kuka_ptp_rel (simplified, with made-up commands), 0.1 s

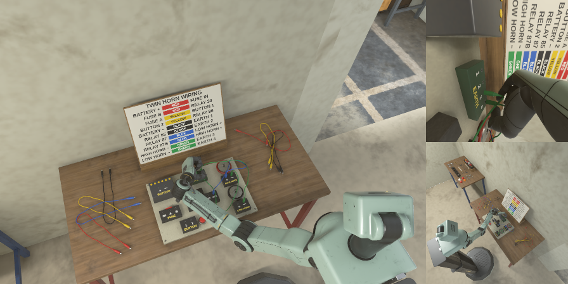R joints -33 31 63 -59 -75 11, 719 172 72, 13 -78 -61, 99 16 0, 7, tips 23 37 129, 24 74 131, 8 52 90, -13 48 79. Torso joints 676. Base. Camera -84 447 1574, 52 -21 -83, -33 -94 3

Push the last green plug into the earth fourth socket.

GRIP(1.6)
SET_index({index_x 0.1, index_y -1.6, index_z 0.0})
